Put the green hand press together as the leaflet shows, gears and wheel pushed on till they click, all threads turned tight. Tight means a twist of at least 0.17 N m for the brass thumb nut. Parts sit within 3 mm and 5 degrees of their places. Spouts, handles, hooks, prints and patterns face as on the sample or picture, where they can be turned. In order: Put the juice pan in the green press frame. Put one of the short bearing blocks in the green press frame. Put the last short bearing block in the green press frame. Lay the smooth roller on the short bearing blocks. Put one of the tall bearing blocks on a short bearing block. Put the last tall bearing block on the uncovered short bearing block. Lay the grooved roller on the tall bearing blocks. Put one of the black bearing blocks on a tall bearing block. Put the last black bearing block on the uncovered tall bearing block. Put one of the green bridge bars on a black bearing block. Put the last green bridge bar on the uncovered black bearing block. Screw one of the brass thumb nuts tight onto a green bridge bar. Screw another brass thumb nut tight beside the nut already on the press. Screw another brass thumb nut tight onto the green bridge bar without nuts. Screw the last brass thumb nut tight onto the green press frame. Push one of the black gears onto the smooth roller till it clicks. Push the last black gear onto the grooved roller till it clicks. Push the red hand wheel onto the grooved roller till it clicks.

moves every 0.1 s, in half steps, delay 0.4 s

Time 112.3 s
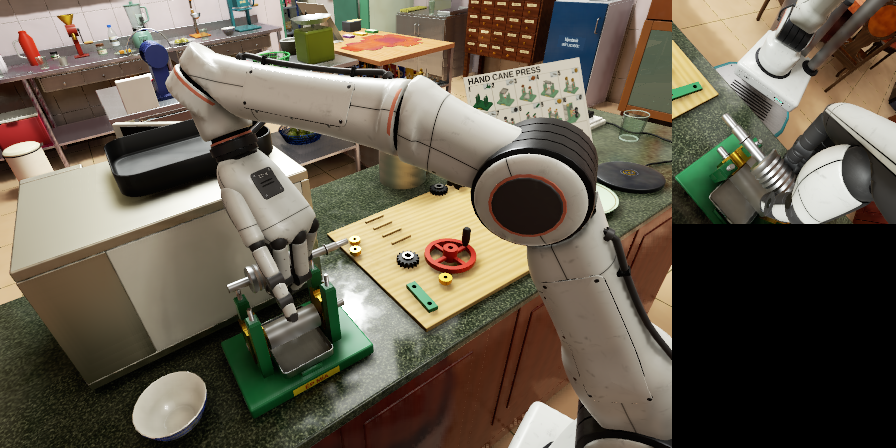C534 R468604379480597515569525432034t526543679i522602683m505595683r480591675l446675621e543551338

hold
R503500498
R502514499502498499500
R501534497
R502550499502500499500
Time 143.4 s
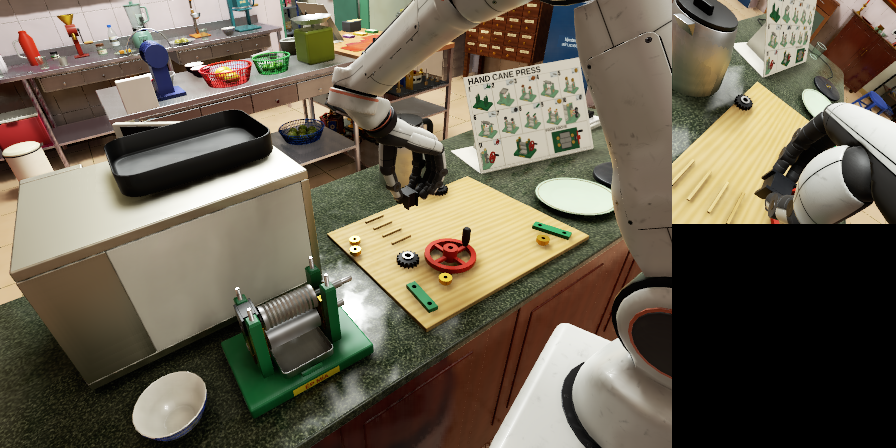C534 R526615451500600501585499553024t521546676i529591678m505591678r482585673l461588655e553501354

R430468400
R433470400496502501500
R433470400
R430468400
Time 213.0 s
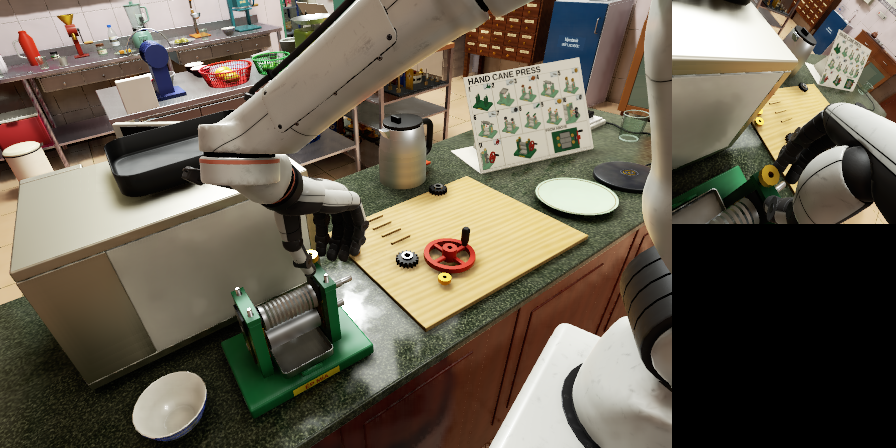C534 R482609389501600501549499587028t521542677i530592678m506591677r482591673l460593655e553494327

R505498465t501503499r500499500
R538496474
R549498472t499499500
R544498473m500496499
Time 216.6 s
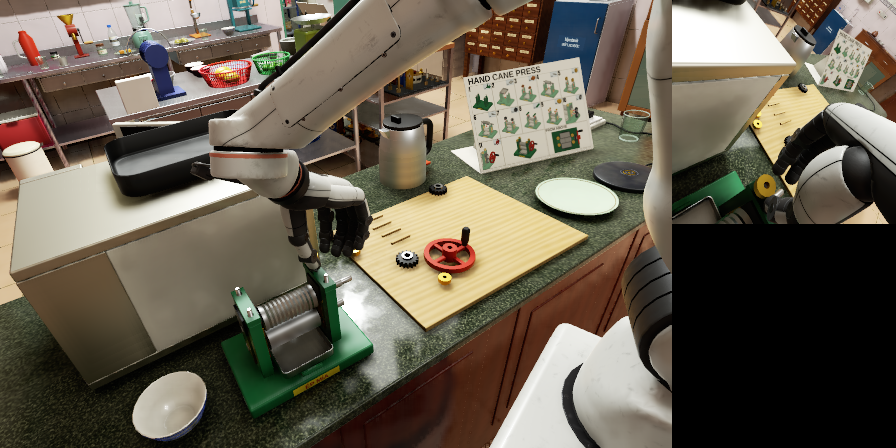C534 R482609392501600500549499587028t520542677i530590678m506590678r482591673l461594655e553494329

R499498503
R490498521
R478500536
R475500512
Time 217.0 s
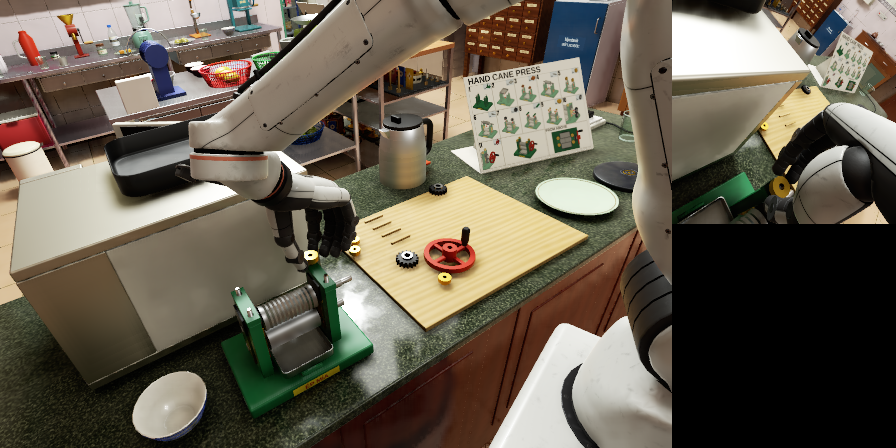C534 R477609392502600500549499587027t521542677i530591678m506591678r482591673l461594655e549496329

R479500476
R507496464
R538496474
R550498471m500495499
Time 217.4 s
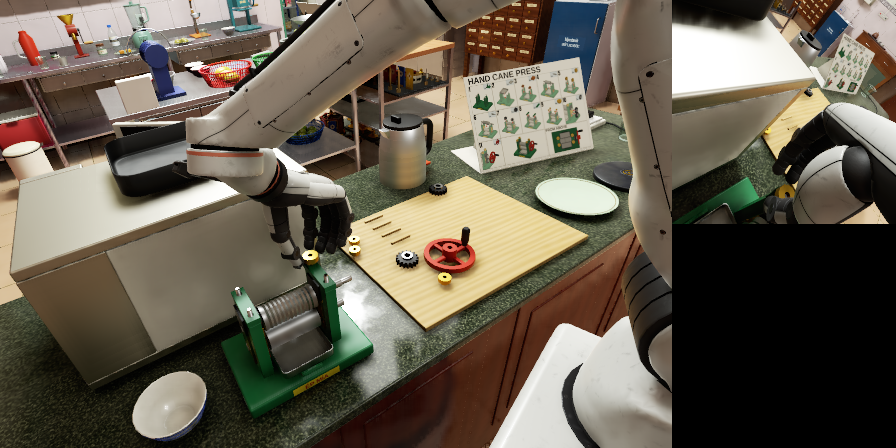C534 R474610397502600500549499587028t522542677i530591678m506591678r482591673l461594655e545497332

R546498472m500495499
R539498498m500499500
R528498527i499494499
R497500531
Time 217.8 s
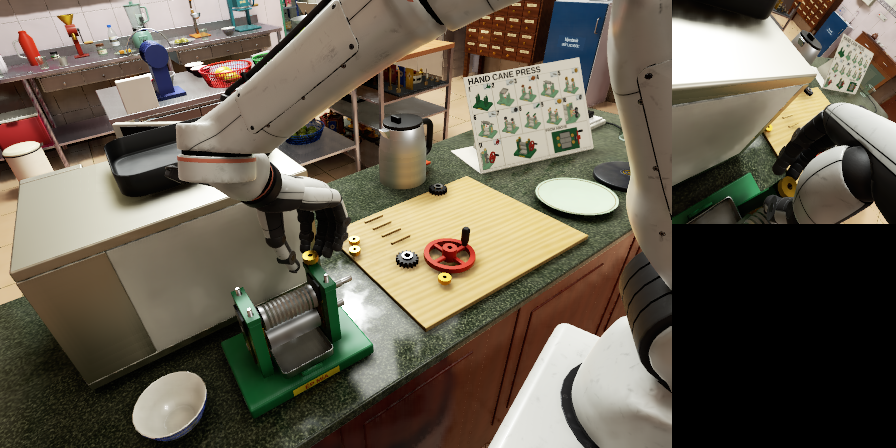C534 R475609392502600500549499587029t522542677i530591678m506594679r482591673l461594655e548496329

R467502522i500499500
R455500526i500501500
R456500532
R467500508t503506499
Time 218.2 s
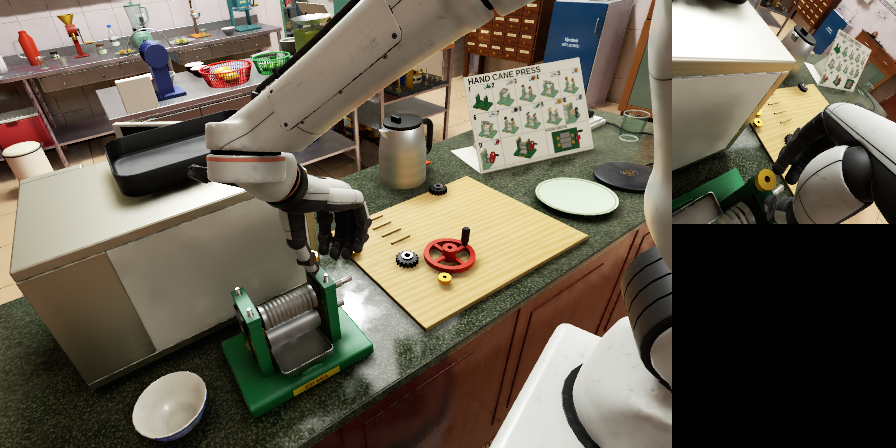C534 R483609391501600500549499587027t522542677i530591678m506590678r482591673l461594655e554494328

R478498474
R507496464t500501500
R537498473t500499500
R549498472
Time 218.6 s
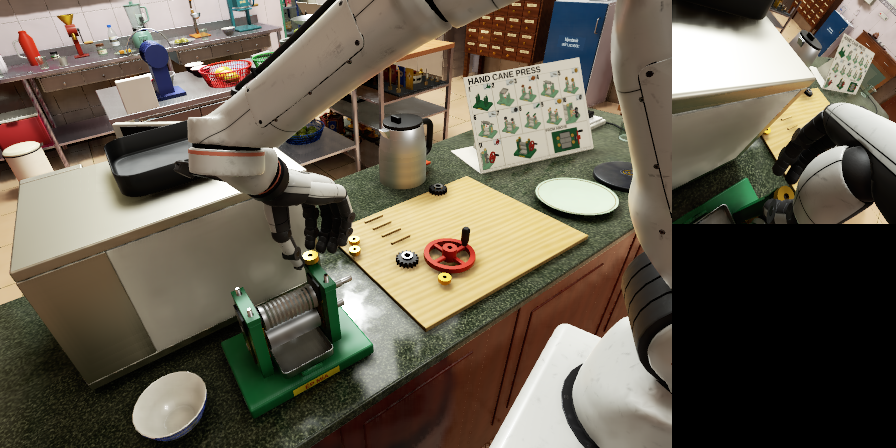C534 R474610397502600500549499587028t521541677i530591678m506590678r482591673l461594655e545498332

R544496473m500495499
R539498498m500499500
R527498525i500494499
R495500532i500498500
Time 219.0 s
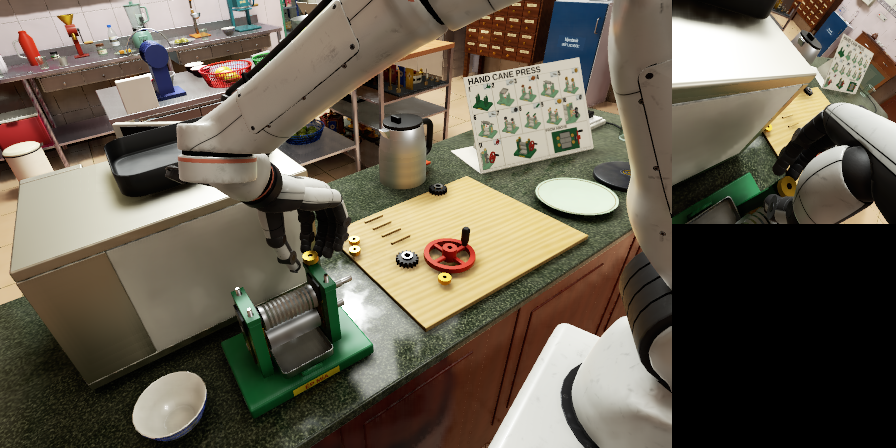C534 R477610391502600500549499587028t522543677i530592678m506592678r482591673l461594655e550495328

R465500523
R455500526t501501500
R459500532t504504500
R468500507t503506499
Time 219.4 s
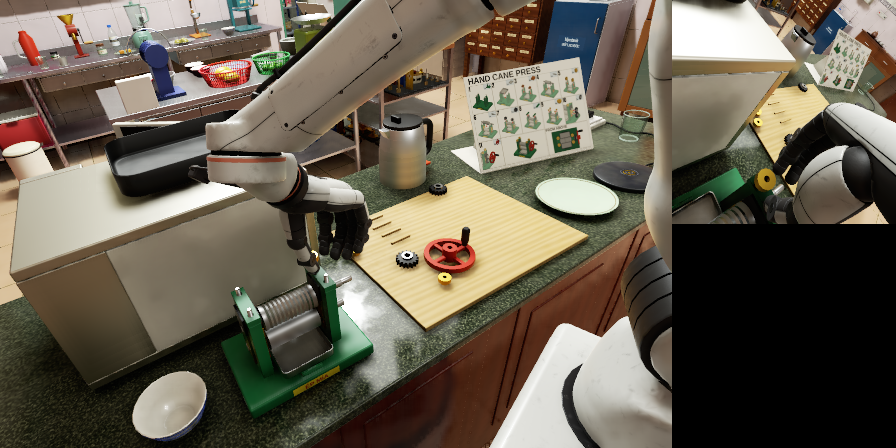C534 R483609392501600500549499587027t521542676i530590678m506590678r482591673l461594655e553494329

R478498474
R507496464t500501500
R537498473t499499500
R549498472
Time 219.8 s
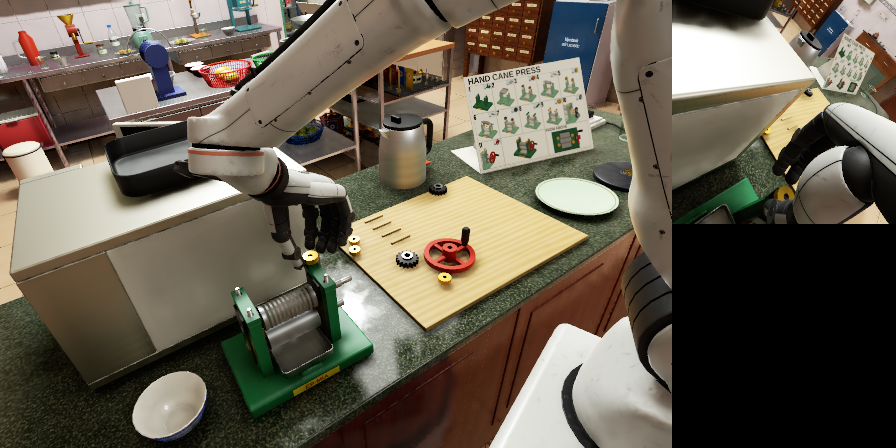C534 R475609396502600500549499587029t521540677i530590678m506590678r482591673l461594655e546497331

R546498472m500495498
R539498498m500499499
R528498524
R495500532
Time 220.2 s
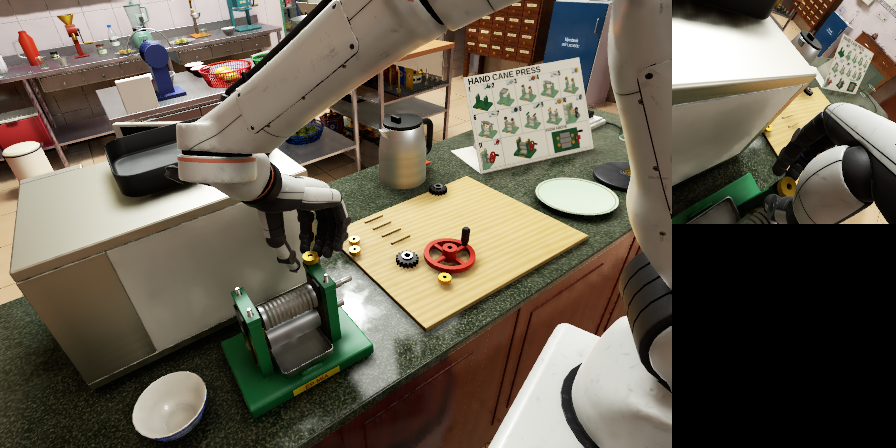C534 R475609392502600500549499587028t522543676i530590678m506594679r482591673l461594655e548496329

R465502523
R455500526t502501500
R459498532t505504500
R468500507t504505500
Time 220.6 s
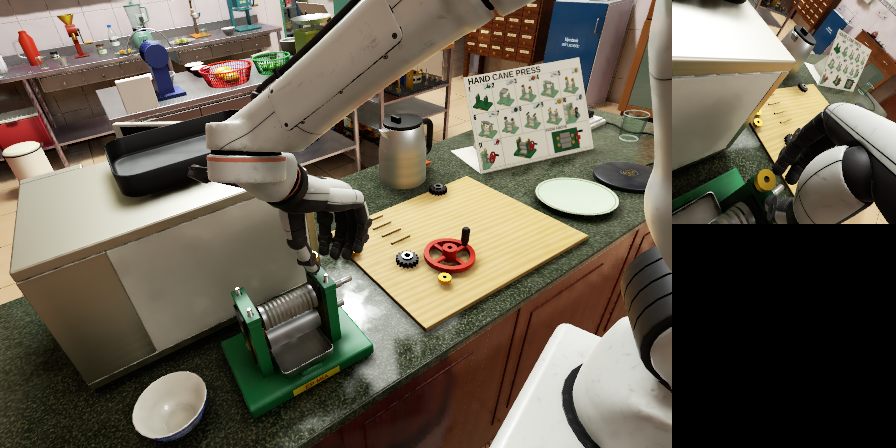C534 R483609391501600500549499587027t521542676i530591678m506590677r482591673l461594655e554494328

R478500474t502504500
R507496464t500501500
R537496473t499499500
R549498472m500496499
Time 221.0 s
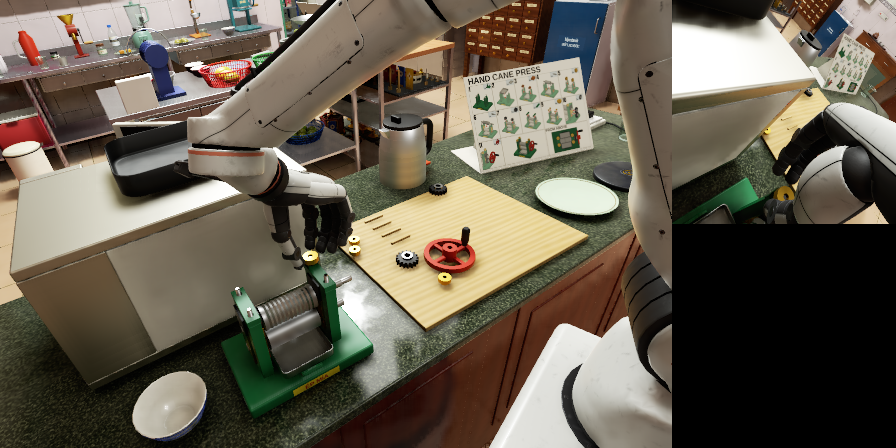C534 R475609396502600500549499587029t521540677i530590678m506590677r482591673l461594655e546497331

R544498473m500496499
R539500498m500499500
R528498524
R497498531
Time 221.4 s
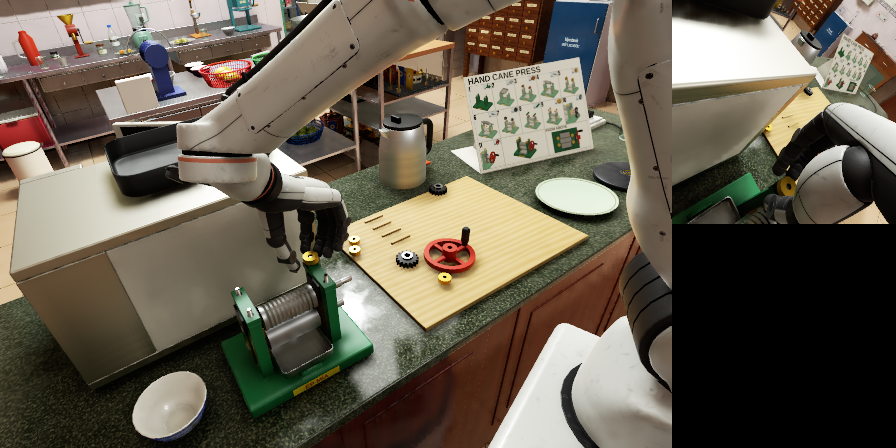C534 R475609391502600500549499587028t522543677i530590678m506594678r482591673l461594655e548496329

R467500520
R470500508
R489500505t504504499
hold
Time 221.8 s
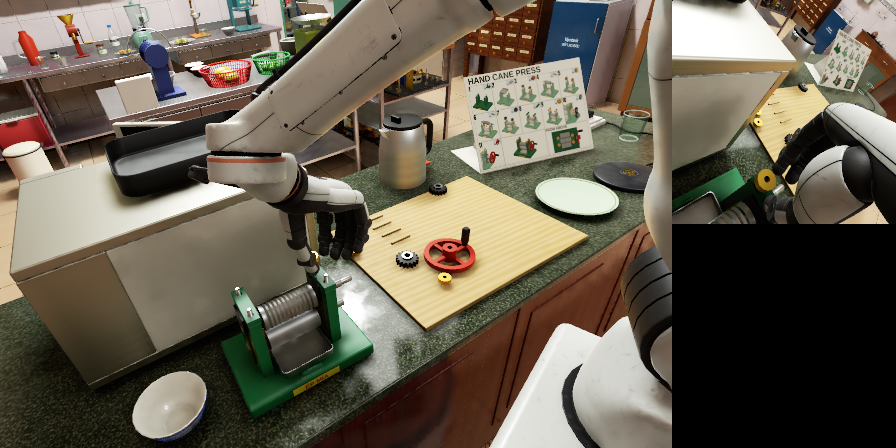C534 R483609392501600500549499587027t521542677i530591678m506590678r482591673l461594655e553494329

Rt503505499
Rt502506499
R501498504t502506499
R488498518t502507499
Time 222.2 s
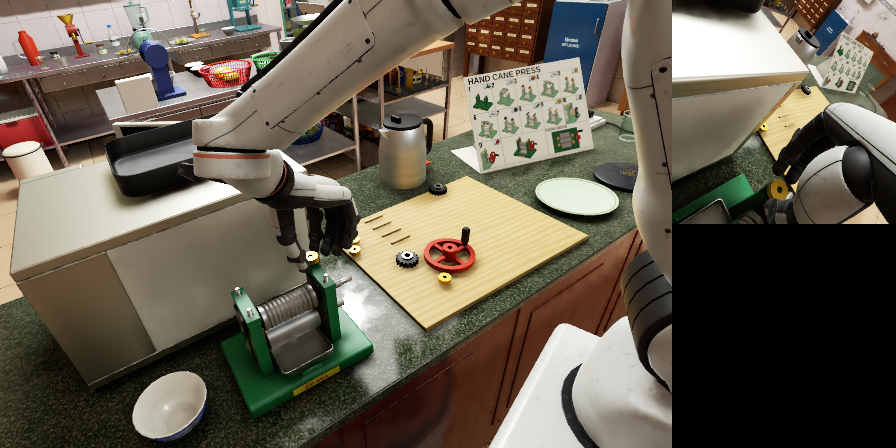C534 R478609393502600500549499587030t520539677i530590678m506590678r482591673l461594655e549495330

R474498529
R470500508t502508498
R476500475
R503498464t499498500
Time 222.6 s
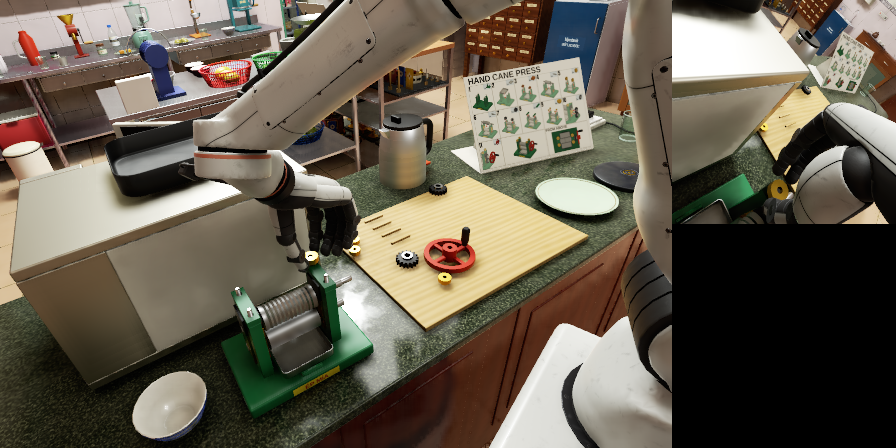C534 R478609393502600500549499587030t521539677i530590678m506590678r482591673l461594655e549496330

R535496474t498496501
R551498473
R548496470t499498501m500495499
R539498493m500499499
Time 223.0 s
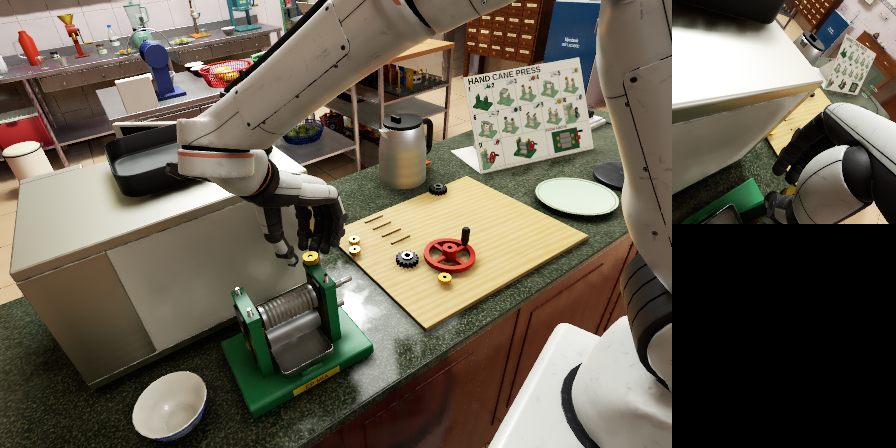C534 R472610393502600500549499587024t523547675i530590678m506593678r482591673l461594655e545497330

R528498524m500501500
R501500533m500501500
R470502523
R453500524
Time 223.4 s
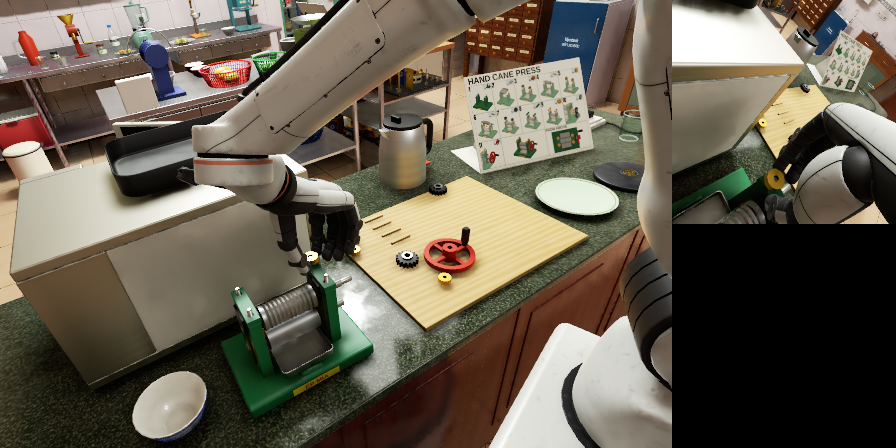C534 R480609389501600501549499587028t521543677i530594679m506590678r482591673l461594655e552494328

R456500532t504504499
R466500511t504506499
R476500475t502504499
R503496464t500501500
